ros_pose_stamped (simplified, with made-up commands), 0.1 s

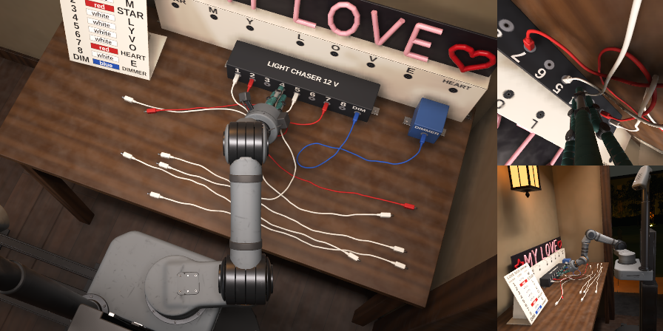R 693 -27 54, 86 0 -51, -51 0 -86, 16. Base. Camera -74 -238 1522, 34 14 -93, 35 -94 -1
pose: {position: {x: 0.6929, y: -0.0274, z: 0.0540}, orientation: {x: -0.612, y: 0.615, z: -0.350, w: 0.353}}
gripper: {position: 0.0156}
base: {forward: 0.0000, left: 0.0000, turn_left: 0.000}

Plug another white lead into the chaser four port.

pose: {position: {x: 0.6901, y: -0.0275, z: 0.0551}, orientation: {x: -0.613, y: 0.614, z: -0.350, w: 0.353}}
gripper: {position: 0.0086}
base: {forward: -0.0001, left: 0.0001, turn_left: 0.000}
